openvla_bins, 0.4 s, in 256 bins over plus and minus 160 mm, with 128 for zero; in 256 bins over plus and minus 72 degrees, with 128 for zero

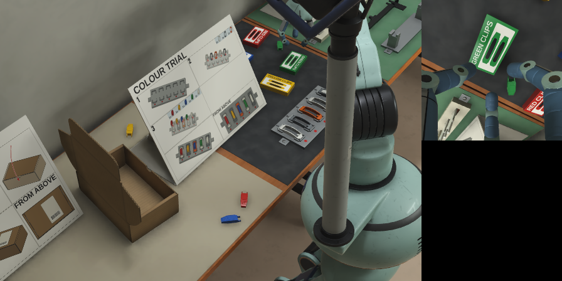R 270 -323 2063, -1 71 71, -81 -41 41, 44, tips 0 -30 146, 26 15 146, -26 15 147. Base. Camera 2131, 0 -70 -71

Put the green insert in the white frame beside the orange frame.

101 107 181 127 89 88 78 128 128 128 128 128 128 128 128 128 128 128 128
